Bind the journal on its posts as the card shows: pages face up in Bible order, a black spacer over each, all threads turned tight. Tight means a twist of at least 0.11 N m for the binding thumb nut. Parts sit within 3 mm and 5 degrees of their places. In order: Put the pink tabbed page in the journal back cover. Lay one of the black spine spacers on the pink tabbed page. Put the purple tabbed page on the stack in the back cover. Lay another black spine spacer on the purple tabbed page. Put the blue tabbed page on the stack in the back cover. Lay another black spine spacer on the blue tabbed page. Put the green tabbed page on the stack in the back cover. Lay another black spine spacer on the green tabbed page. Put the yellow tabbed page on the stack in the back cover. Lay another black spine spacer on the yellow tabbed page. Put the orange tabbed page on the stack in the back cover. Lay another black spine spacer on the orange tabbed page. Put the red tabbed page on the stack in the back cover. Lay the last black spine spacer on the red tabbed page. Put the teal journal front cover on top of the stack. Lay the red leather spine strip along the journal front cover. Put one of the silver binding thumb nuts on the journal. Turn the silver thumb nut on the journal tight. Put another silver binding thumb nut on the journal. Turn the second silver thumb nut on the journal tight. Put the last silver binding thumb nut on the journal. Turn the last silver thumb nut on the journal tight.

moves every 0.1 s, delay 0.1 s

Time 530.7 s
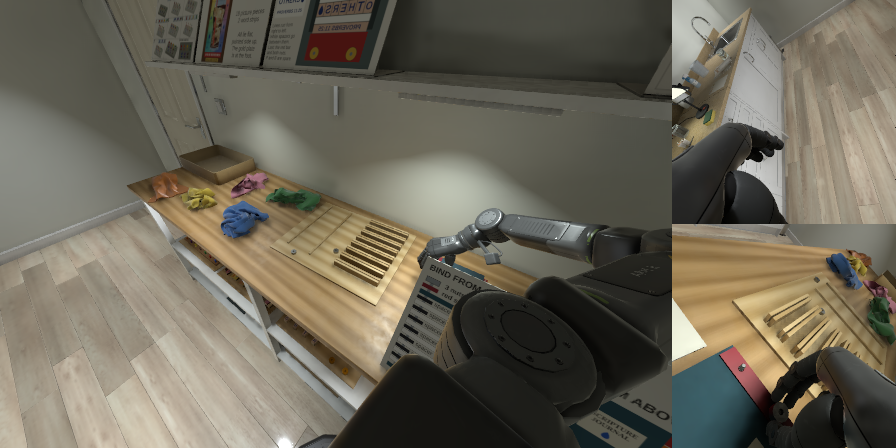C538 R576640366500600500402500521020t515530624i524564625m506566626r491540562l479540557e614557298 L381570216500600500596500471096t515512623i521394624m504394625r487393622l472396602e396554138 E457539

R499499501500459500500t500498500l500500502
R499499501499460500500t500502500i500498500m500496499r499500503l500499503
R499499501499462499500t500504500i500496500m500494499
R498500501500468499500i500496500m500494499
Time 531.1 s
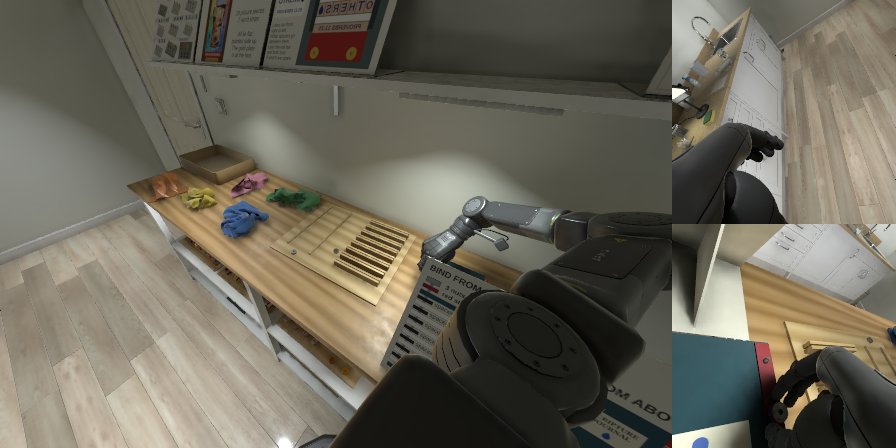C538 R576640366499600500406499465023t515528624i524565625m506566626r490540564l479539559e608559311 L381570216500600500596500471096t515512623i521394624m504394625r487393622l472396602e397554137 E457539

R499500500500481499500t500503500i500496500m500495500r500500501
R499500500500496500500t500499500i499500500m501500500
R500499500500513500500t501503499i499498499m500499499r500500499l500500499
R500499499500527500500t501509497i499496498m500497498r500500497l501500497
